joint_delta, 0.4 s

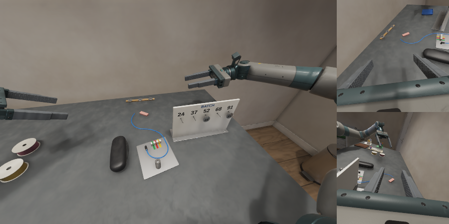R joints 111 59 -114 93 3 56 -101, 623 -194 218, 5 98 -17, 99 -2 16, 54. L joints 43 75 -12 120 -77 72 -12, 553 352 181, 53 -58 -62, -77 -64 -6, 128. Torso joints 504. Camera 139 -14 441, 77 -13 -63, -16 -99 0

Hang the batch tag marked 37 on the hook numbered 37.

R468384482464510351528500 L500500501500501500500500
